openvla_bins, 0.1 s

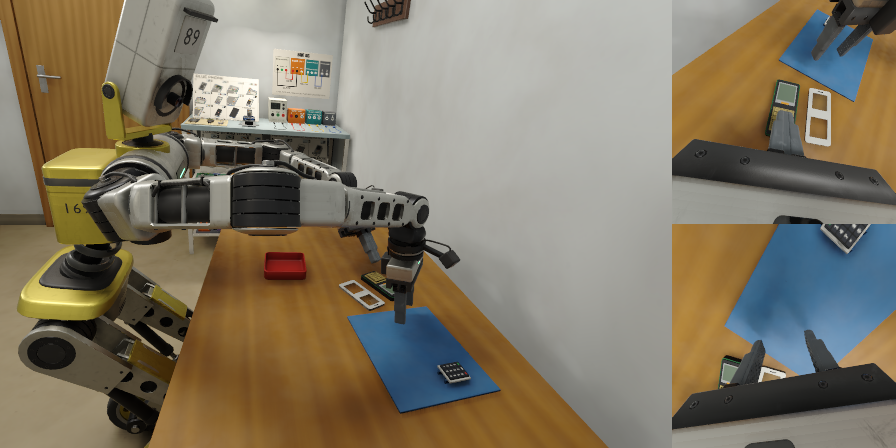R 137 169 742, 4 93 37, -39 35 -85, 56. L 94 81 900, 38 89 -26, -79 16 -59, 0. Base. Camera 1219, 9 -92 -38

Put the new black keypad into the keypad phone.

135 131 119 129 117 119 130 128 128 128 128 128 128 0 128 128 128
